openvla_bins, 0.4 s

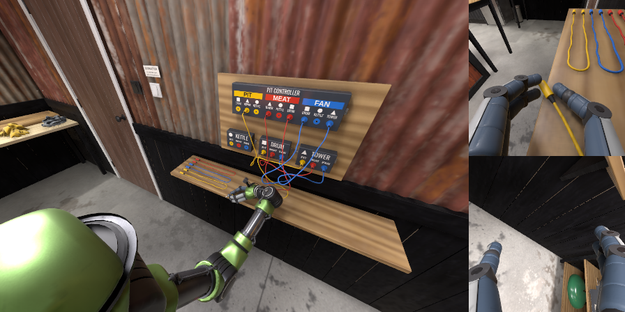R 379 579 531, 61 2 79, 66 -56 -49, 126, tips 0 -75 146, 12 74 147, -12 74 147. L -12 207 829, -87 27 42, 28 -44 85, 15, tips 0 17 146, 12 -16 147, -12 -15 147. Base. Head 27 34. Camera 1515, 0 -82 -57

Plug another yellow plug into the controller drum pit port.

128 128 128 128 128 128 255 128 128 128 128 128 128 128 128 128 128 128 128 128 128 128 12 128 124 128 128 132 128 128 132 128 128 128 128 128 128
